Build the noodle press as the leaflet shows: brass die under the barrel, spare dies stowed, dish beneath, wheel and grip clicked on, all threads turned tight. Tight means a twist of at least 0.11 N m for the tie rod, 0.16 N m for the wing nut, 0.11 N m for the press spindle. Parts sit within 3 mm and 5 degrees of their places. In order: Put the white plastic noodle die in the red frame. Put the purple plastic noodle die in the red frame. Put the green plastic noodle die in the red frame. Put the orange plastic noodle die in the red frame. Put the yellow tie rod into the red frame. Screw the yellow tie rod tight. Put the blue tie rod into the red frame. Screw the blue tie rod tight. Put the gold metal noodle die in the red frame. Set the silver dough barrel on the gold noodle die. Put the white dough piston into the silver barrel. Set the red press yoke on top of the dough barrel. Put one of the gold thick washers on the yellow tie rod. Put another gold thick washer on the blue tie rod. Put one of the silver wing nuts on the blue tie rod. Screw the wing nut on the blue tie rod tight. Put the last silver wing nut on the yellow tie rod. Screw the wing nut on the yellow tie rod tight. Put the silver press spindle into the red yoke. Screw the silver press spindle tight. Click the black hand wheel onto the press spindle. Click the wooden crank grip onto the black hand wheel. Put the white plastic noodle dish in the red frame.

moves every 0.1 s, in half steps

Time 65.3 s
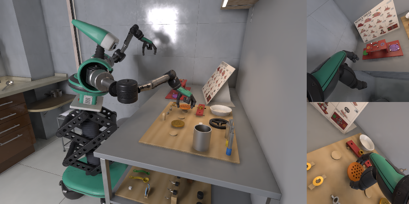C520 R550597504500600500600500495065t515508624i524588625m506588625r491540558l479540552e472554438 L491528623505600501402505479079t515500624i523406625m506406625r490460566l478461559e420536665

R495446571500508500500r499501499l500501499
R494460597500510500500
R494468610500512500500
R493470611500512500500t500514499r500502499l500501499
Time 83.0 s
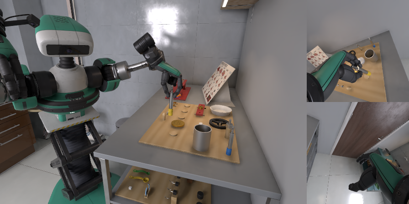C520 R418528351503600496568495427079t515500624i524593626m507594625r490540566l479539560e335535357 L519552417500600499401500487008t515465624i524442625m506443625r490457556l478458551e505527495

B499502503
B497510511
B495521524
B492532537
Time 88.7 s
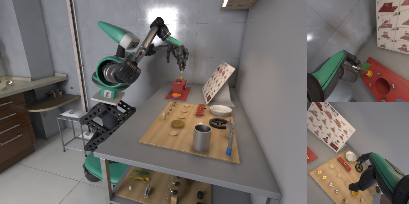C520 R534528506505600500600495495079t515500624i524593626m507594625r490540566l479539560e471535452 L560561623501600503433503426007t516464624i524441625m506443624r490457556l478458551e491523672

L499500502500580500500
L499500502500602500500
L497500503498614499500e432540566
L497500503498616499500
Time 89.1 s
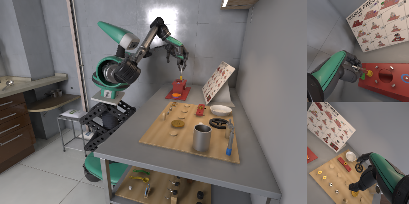C520 R534528506505600500600495495079t515500624i524593626m507594625r490540566l479539560e471535452 L560561624502600501401502483007t517464624i524441625m506443624r490457556l478458551e481530684

L499500502498614499500
L499500502499614502500t499487496i498510497
L499500502499612502500
L500500500497612500500e521510491
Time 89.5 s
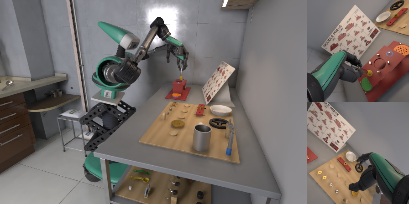C520 R534528506505600500600495495079t515500624i524593626m507594625r490540566l479539560e471535452 L560561624502600499419502559007t516463624i525440625m506442625r490457556l478458551e476536689

L500500500497612500500
L500500500498614499500
L500502500498600499500
L498500499499578502500t501489496i498508497m500506497e554496454
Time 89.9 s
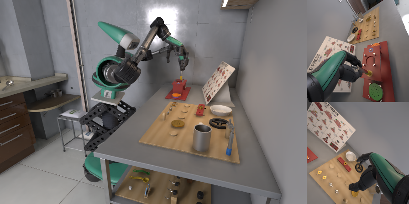C520 R534528506505600500600495495079t515500624i524593626m507594625r490540566l479539560e471535452 L561561624501600497483503599007t515464624i525441625m506442625r490457556l478458551e486538682

L498500499500546500500
L497500500500520500500
Lt502487495
L497500500502500501500
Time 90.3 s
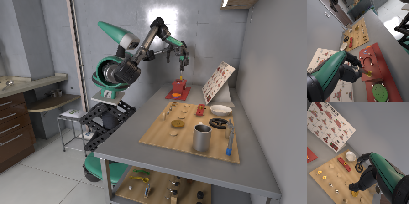C520 R534528506505600500600495495079t515500624i524593626m507594625r490540566l479539560e471535452 L561561624501600496505504600007t514464624i525442625m506442625r490457556l478458551e490537678

L497500500t502488496i498507498
Lt501495499i499503499m500502499
Lt500500501i500499500m500499500
Lt500501500i500499500
Lt500501500i500498500m500498500
L499500502t500502499i500498500m500498500
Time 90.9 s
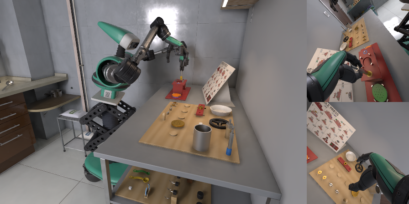C520 R534528506505600500600495495079t515500624i524593626m507594625r490540566l479539560e471535452 L560561624500600496504504600012t514467624i524440625m506440625r490457556l478458551e490537678

Lt500504500i500495500m500495500
Lt501506500i500494500m500493500r500501502l500500503
Lr500502506l501502505
Lr500501504l501503504
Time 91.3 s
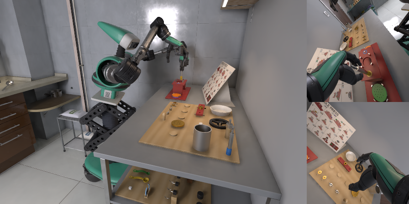C520 R534528506505600500600495495079t515500624i524593626m507594625r490540566l479539560e471535452 L560561624500600496504504600024t515472624i524434625m506433625r490458560l479459555e490537678

L500498500500498500500i499499500r500502506l500502504
L498500499503480500500r500501505l500501504
L498502496506454502500m500501500r500502503l500500502
L498502496506426502500r500500502l501500502
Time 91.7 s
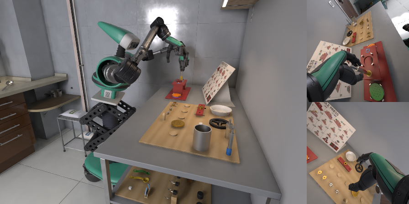C520 R534528506505600500600495495079t515500624i524593626m507594625r490540566l479539560e471535452 L560562624499600500483500598025t515473624i523433625m506433625r490460565l478461559e488537680

L498500499503404500500e441492545
L497498500500392500500
L498498499498388499500
L500498497498388499500
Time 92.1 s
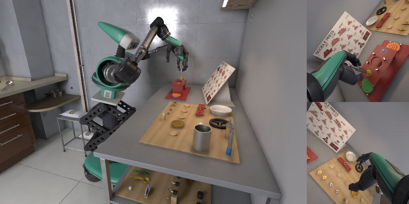C520 R534528506505600500600495495079t515500624i524593626m507594625r490540566l479539560e471535452 L560562624499600500419499559025t515473624i523433625m506434625r490460566l479461560e478535687

L501498498500388497500e494478498
L500498500501388498500
L500498500501388498500
L501498498500388500500e547456453
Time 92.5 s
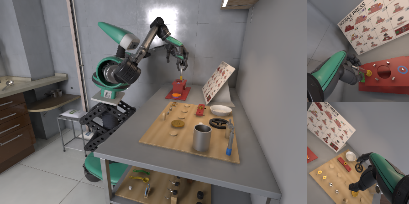C520 R534528506505600500600495495079t515500624i524593626m507594625r490540566l479539560e471535452 L560562624500600499401499484025t515473624i523433625m506434625r490460566l479461560e479531685

L501498498502388501500
L500498500502388501500
L498500499502388501500t500499500m500501500e561462421
L500500497503388503500t500496500i500504500m500504500e547440409
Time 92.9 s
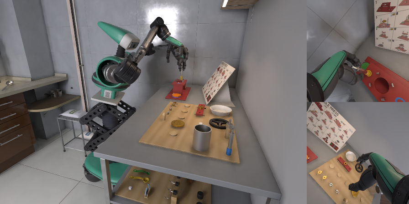C520 R534528506505600500600495495079t515500624i524593626m507594625r490540566l479539560e471535452 L560562623500600498442499419024t515472624i523434625m506434625r490460566l479461560e490523672

L498498499503390503500e534422398
L499496502503404503500t500496500i500504500m500504500e522432406
L499494502502422501500t500497500i500504500m500504500
L500498500500454500500t500497500i500504500m500504500
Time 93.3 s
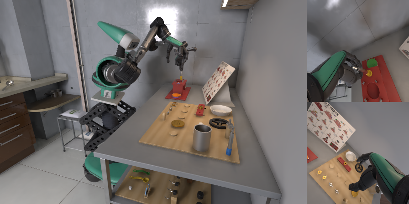C520 R534528506505600500600495495079t515500624i524593626m507594625r490540566l479539560e471535452 L560561623500600499502499400013t515468624i523439625m506440625r490460566l479461560e496511655

L500502500500484500500t500497500i500504500m500504500
L499500502500518500500t500496500i500504500m500503500
L499498502500546500500t501495498i500502499m500501499l500500499
L499498502500576500500t501487495i499505497m499504497r500500497l500500498
